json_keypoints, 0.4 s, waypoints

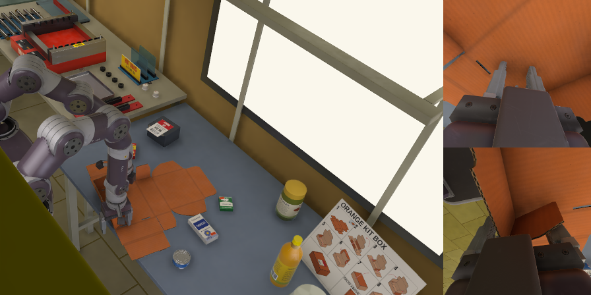R 353 -100 20, 1 0 -100, 100 -1 1, 84. L 436 44 15, 0 0 -100, -72 -69 0, 39. Base. Camera -56 -1058 1358, 49 58 -65, 84 -52 17
{"right": {"points": [351.4, -100.7, 139.6, 300.6, -99.9, 19.0, 404.7, -100.7, 20.1]}, "left": {"points": [435.8, 43.5, 134.7, 414.7, 23.1, 14.6, 457.2, 64.1, 14.7]}, "base": [0.0, 0.0, 0.000]}

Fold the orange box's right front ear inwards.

{"right": {"points": [350.1, -70.4, 139.4, 300.1, -70.1, 18.9, 402.3, -70.7, 19.8]}, "left": {"points": [435.1, 44.2, 123.4, 414.3, 24.1, 3.2, 456.6, 65.1, 3.5]}, "base": [0.2, -0.6, 0.001]}
